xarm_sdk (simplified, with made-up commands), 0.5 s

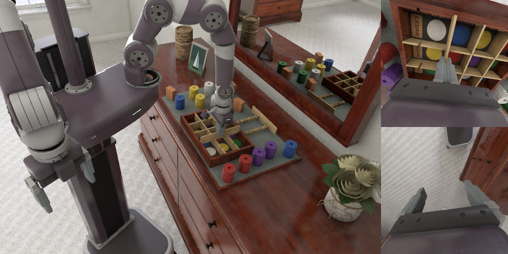R 319 -263 361, 0 0 -100, 0 100 0, 94. L 286 383 77, 0 0 -100, -91 42 0, 3. Base. Camera 761 -384 877, -48 58 -65, 76 65 2
right.set_servo_cartesian([318.9, -263.0, 360.8, 180.0, -0.1, 180.0])
right.set_gripper_position(850)
left.set_servo_cartesian([285.6, 383.1, 76.6, -179.9, 0.2, -114.7])
left.set_gripper_position(26)
base.move(0.0, 0.0, 0.0)

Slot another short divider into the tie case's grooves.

right.set_servo_cartesian([319.0, -262.5, 360.8, 180.0, -0.1, 180.0])
left.set_servo_cartesian([286.6, 382.3, 48.3, -179.9, 0.2, -114.7])
left.set_gripper_position(0)
